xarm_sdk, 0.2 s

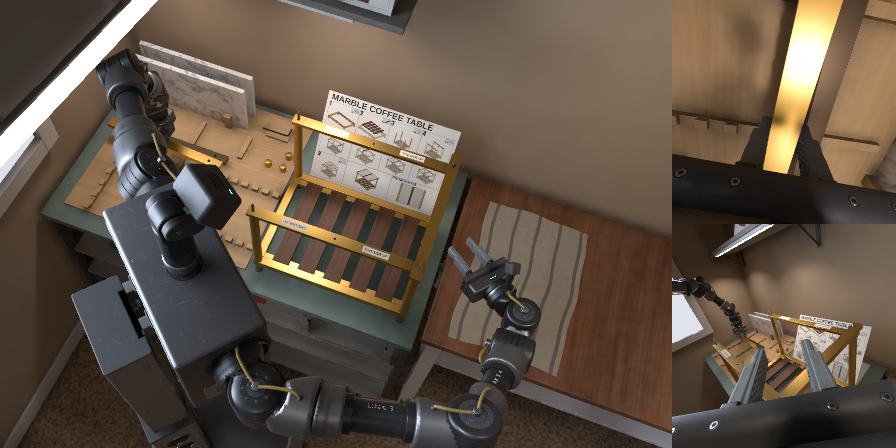R 626 -149 526, 1 99 -14, 100 -1 -1, 40. L 208 751 93, -1 0 -100, 80 60 -1, 30. Base. Camera -25 -571 1849, 28 40 -87, 87 -49 5
right.set_servo_cartesian([625.7, -148.7, 526.3, -177.3, -82.1, 86.8])
right.set_gripper_position(306)
left.set_servo_cartesian([208.4, 750.5, 92.6, -179.6, -0.2, 126.8])
left.set_gripper_position(229)
base.move(0.0, 0.0, 0.0)

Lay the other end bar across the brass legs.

right.set_servo_cartesian([625.9, -149.9, 525.8, -177.2, -82.1, 86.6])
left.set_servo_cartesian([238.0, 723.5, 113.5, -177.2, 0.8, 118.2])
left.set_gripper_position(0)
base.move(-0.1, 0.0, 0.0)
